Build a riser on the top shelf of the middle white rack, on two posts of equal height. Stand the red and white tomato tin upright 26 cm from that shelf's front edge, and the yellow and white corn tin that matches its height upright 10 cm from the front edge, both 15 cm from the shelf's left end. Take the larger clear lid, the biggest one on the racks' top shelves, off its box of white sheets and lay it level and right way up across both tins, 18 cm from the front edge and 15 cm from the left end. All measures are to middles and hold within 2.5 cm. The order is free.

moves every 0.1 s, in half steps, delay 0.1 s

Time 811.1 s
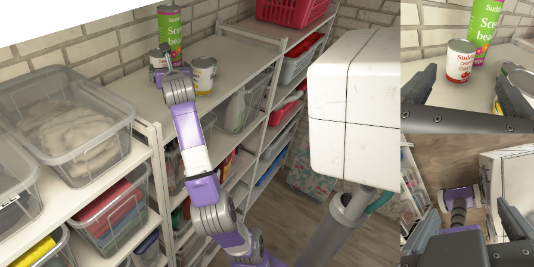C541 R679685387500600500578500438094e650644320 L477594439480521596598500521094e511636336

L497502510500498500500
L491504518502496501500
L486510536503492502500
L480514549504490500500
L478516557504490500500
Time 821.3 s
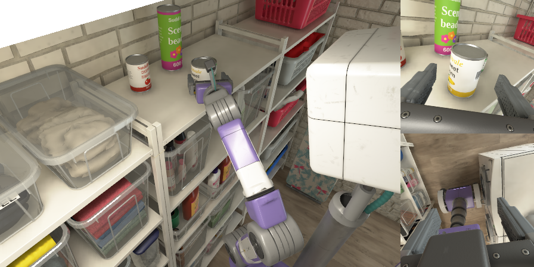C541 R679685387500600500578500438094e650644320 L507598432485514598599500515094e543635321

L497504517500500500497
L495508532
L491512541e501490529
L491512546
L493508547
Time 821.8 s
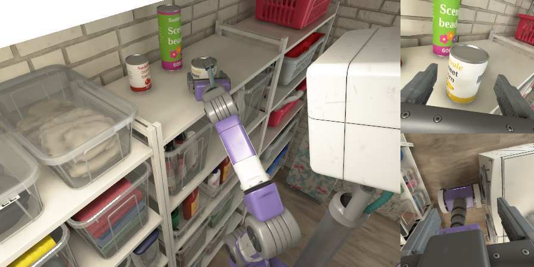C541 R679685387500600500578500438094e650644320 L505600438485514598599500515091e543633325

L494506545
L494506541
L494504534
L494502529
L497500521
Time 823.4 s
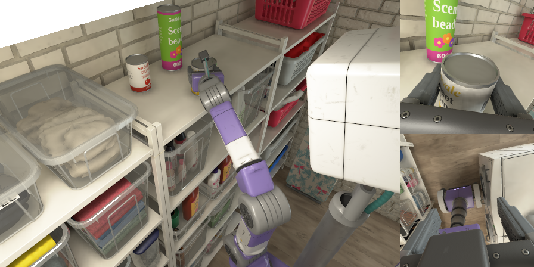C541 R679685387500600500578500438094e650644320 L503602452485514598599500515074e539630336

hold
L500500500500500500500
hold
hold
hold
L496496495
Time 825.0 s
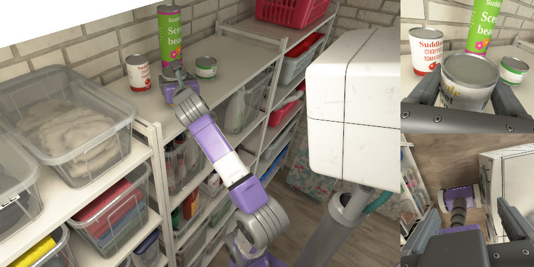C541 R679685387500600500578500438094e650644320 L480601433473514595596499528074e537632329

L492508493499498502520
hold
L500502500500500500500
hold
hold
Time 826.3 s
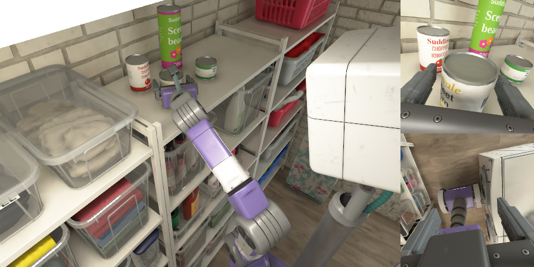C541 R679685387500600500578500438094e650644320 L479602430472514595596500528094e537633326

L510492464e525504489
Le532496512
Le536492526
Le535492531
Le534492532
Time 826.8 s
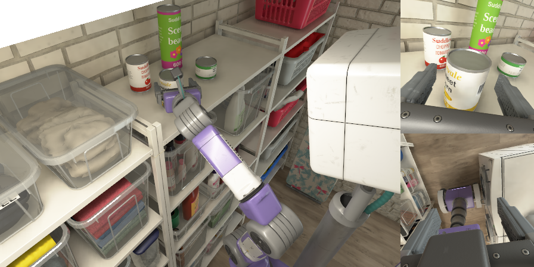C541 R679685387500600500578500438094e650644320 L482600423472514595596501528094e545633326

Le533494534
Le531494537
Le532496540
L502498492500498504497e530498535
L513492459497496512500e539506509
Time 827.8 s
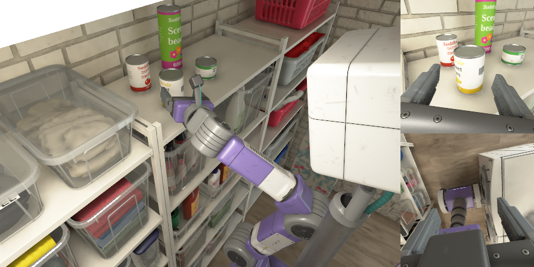C541 R679685387500600500578500438094e650644320 L488596404463511592591525534080e567635334

L490482415479484550500e522510495
L473484421476484551495e507504500
L456486429474484552500e497496505
L445486432472482551494e489492510
L442486433470480550500e484492511
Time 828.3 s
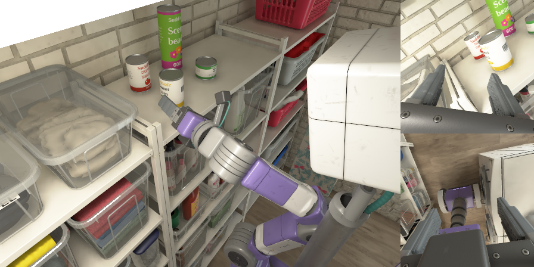C541 R679685387500600500578500438094e650644320 L484591382445507583563569535069e572637333

L445484432467480550494e483492506
L445486432464478548500e479492504
L445486432463478546496e478492501
L450488440466480540500e479492504
L458488449470484534500e482492503
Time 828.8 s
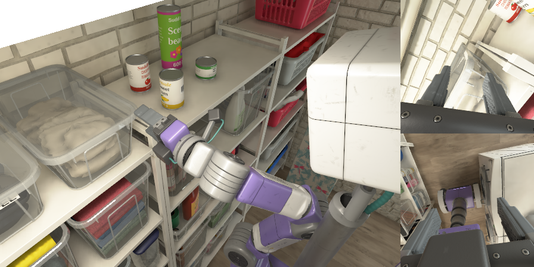C541 R679685387500600500578500438094e650644320 L469588363428503570520597516053e567635334

L472492465479488523500e486494503
L483496478487492513500e492496505
L492498490e497498505
hold
L500500500500500500500
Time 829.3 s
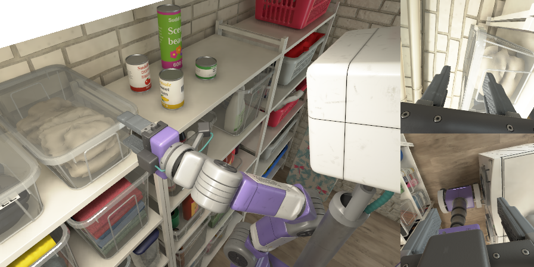C541 R679685387500600500578500438094e650644320 L462586355422500562500600500053e563634335

hold
hold
Le498498515
Le498494527
Le494494529
L495498504
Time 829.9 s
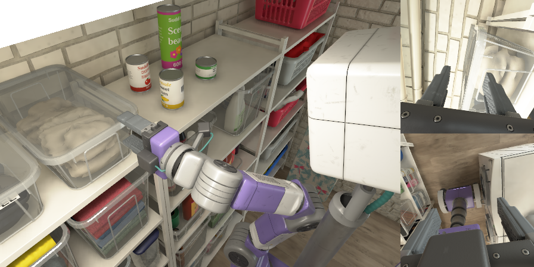C541 R679685387500600500578500438094e650644320 L462586355422500562500600500053e563633338

L490494508
L483492513
L478492517
L481494516
L486498512
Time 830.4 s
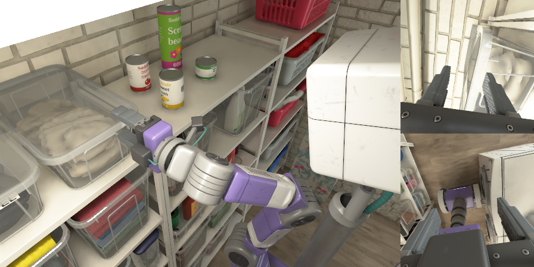C541 R679685387500600500578500438094e650644320 L459584358422500562500600500053e559632341

L492498505
L497494501
L500484500
L500474500
L499468502502498504500
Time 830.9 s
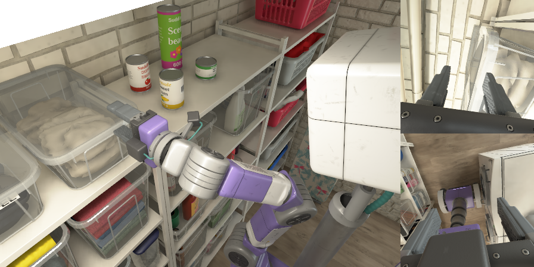C541 R679685387500600500578500438094e650644320 L457582359422500562500600500053e557631341

L496464502507498509500
L495466504515500518500e505500499
L491470507520500526500e522504487
L490474508524500531500e528508473
L490478508525500529500e523512462
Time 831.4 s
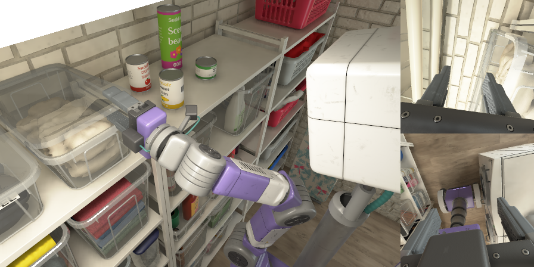C541 R679685387500600500578500438094e650644320 L456573360423482561485598511053e556631341

L485488510517500522500e507508469
L480494514509500512500e494502480
L476498521
L475500522499500497500
L474504524492500490500
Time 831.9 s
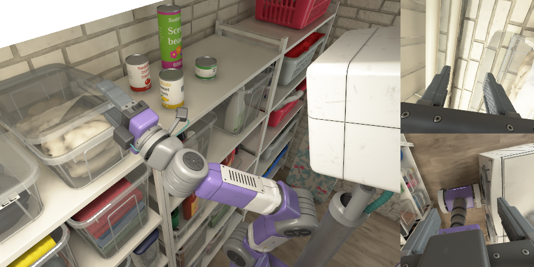C541 R679685387500600500578500438094e650644320 L451571364426465558473594521053e557632334

L473506521488500486500
L477506519487500483500
L483506513489500487500
L492504505493500491500
L501502498498500496500
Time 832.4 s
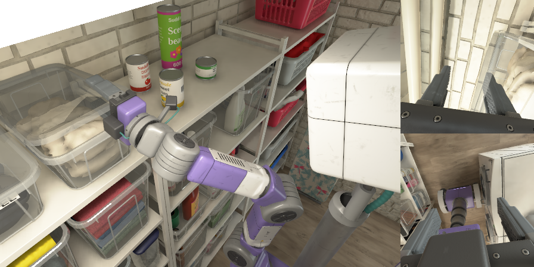C541 R679685387500600500578500438094e650644320 L445572368423480561484598512053e549630342

hold
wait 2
L500500500500500500460
L500500500500500500460
L500498500500500500460
hold
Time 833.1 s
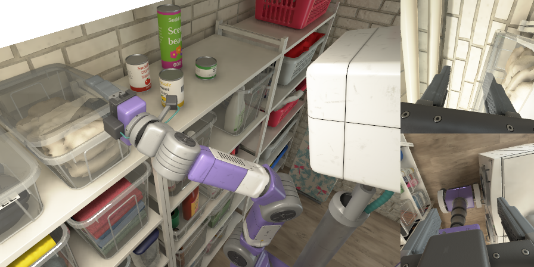C541 R679685387500600500578500438094e650644320 L445572368423482561486598511053e549629343

L500500500500500500461
hold
hold
hold
hold
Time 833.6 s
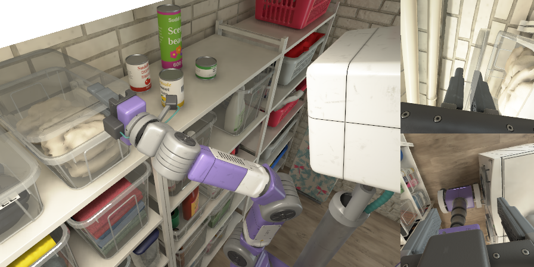C541 R679685387500600500578500438094e650644320 L445573368423482561486598511016e549629343

hold
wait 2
L507500509
L518502520
L534504537
L548508552
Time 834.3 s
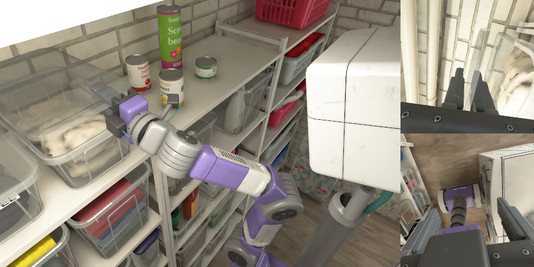C541 R679685387500600500578500438094e650644320 L447573370423482561486598511015e551630344

L560512567
L567512575
L569512579
L570514582500502500500
L568514581e552522510
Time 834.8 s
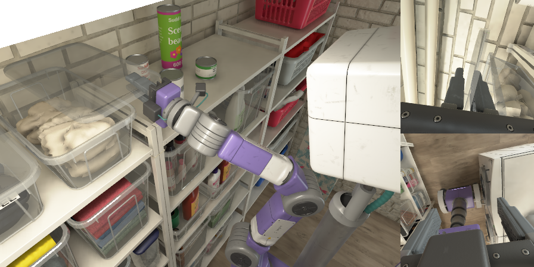C541 R679685387500600500578500438094e650644320 L462576388422482560486598511015e567633349

L569514579e547522503
L570512577499502502500e544522505
L569514576e542520511
L567520575e540522508
L563524570e538524511
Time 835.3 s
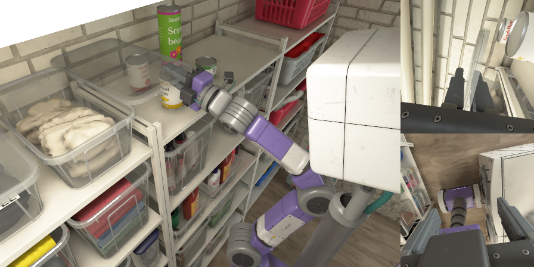C541 R679685387500600500578500438094e650644320 L481580409423483561486598511015e580639354

L556530562e537524515
L549532555e533522511
L538530542e528520508
L528526531e523518509
L516520519
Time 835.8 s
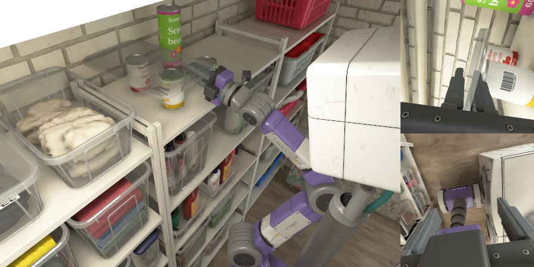C541 R679685387500600500578500438094e650644320 L495588425423483561486598511015e589645358

L508518510
L502510504
L503506502
L502504501
hold
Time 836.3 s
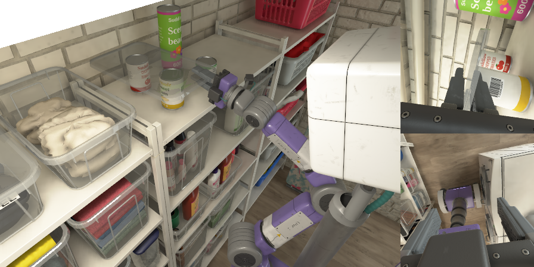C541 R679685387500600500578500438094e650644320 L497592428423482561485598511015e592647358

hold
hold
L499502502499500497527
hold
hold
hold
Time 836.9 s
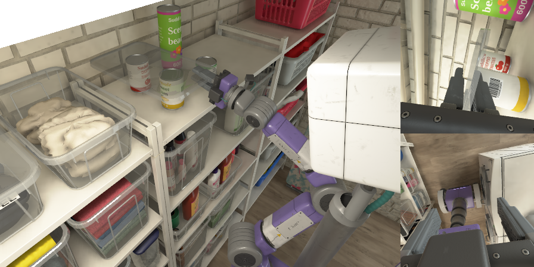C541 R679685387500600500578500438094e650644320 L497592428423482561486598511023e592648358

hold
hold
L505500496
L513502489
L527506479
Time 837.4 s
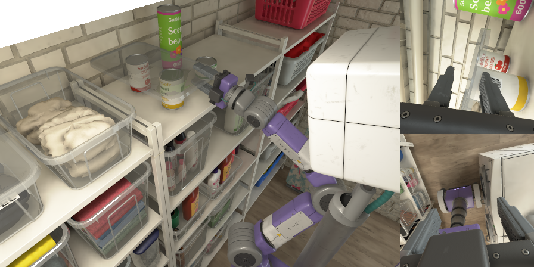C541 R679685387500600500578500438094e650644320 L498592428423482561486598511042e592648358

L542510465
L555512456500500500508
L559512452e537538462
L558512453500500500537e534538460
L556514454e530538457
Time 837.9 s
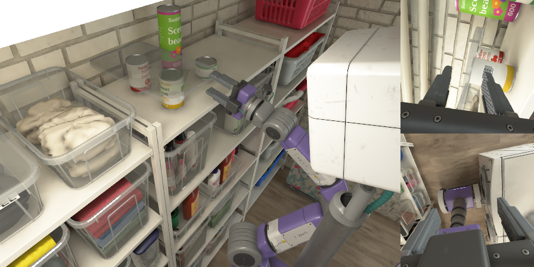C541 R679685387500600500578500438094e650644320 L511595417423482561486598511056e601655352

L549512462500500500531e523534465
L535508472e514524476
L518504485e508514491
L506502494
hold
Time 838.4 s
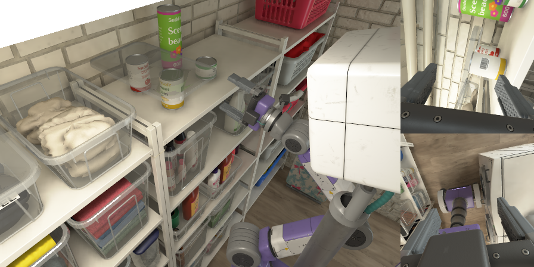C541 R679685387500600500578500438094e650644320 L520597410423482561486598511094e606663344

hold
hold
hold
hold
hold
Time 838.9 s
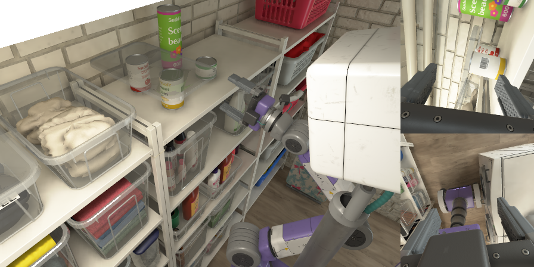C541 R679685387500600500578500438094e650644320 L520597410423482561486598511094e606663344

hold
hold
hold
hold
hold
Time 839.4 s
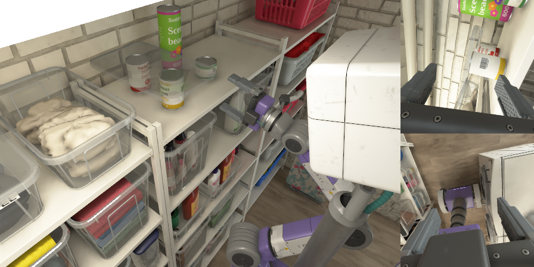C541 R679685387500600500578500438094e650644320 L520597410423482561486598511094e606663344

done
